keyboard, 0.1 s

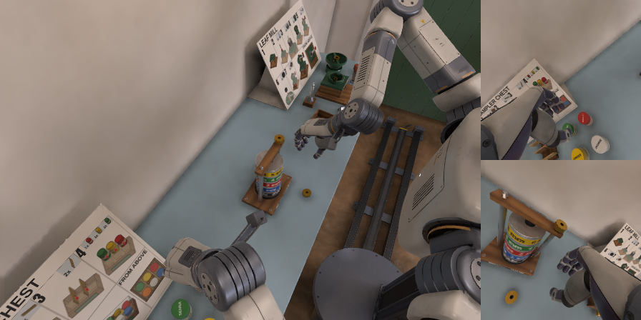R 188 665 547, 0 100 0, -74 0 67, 40, tips 15 19 125, 21 74 125, 4 75 125, -13 75 122, -28 77 109. L -104 590 177, 0 100 0, 84 0 -54, 41, tips 15 -19 124, 21 -74 125, 4 -75 125, -13 -75 122, -28 -77 110. Base. Camera 1657, -3 79 61, 100 3 0

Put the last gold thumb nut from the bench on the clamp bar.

R> d2 f9 s9 q4 L> x1
